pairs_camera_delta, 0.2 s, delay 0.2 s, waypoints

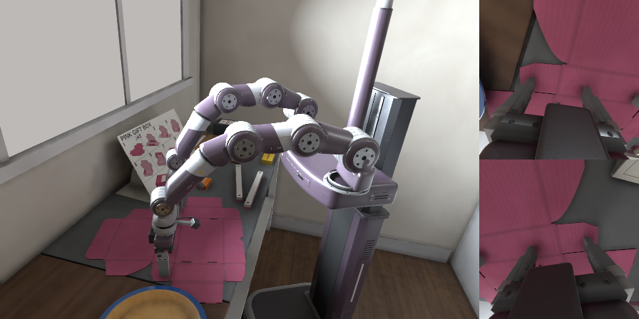R -236 207 1167, -6 92 38, -6 -38 92, 94. L -224 307 962, -6 86 50, -5 -50 86, 94. Base. Camera 1529, 7 -90 -44

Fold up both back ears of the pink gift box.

R: position x=+0 y=+2 z=+1 rotation rx=-0.1 ry=+0.0 rz=+0.0 | L: position x=+2 y=+4 z=+2 grip=+1 | base forward=+0 left=+0 turn_left=+0.0
